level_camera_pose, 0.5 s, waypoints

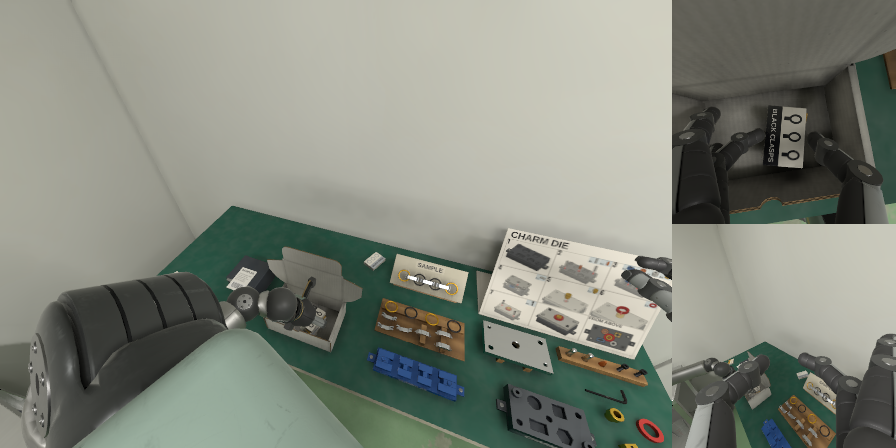R 395 263 198, -53 7 84, 84 11 53, 32, tips 0 -26 145, 23 101 131, 0 24 146, -23 101 131. L -78 741 399, 21 90 38, 85 2 -53, 48, tips 0 36 145, 23 -78 145, 0 -30 146, -23 -79 145. Base. Camera 1655, 0 67 74, 100 0 0
R599566300447507584584511553032t500500500i500500500m500500500r500500500 L481685350521590538585502447048t500500500i500500500m500500500r500500500 B500500500

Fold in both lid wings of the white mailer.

R599566300447507584584511553033i500502499r500502499 L478671348529586541582500442063t500506500i500480488m500491500r500481488
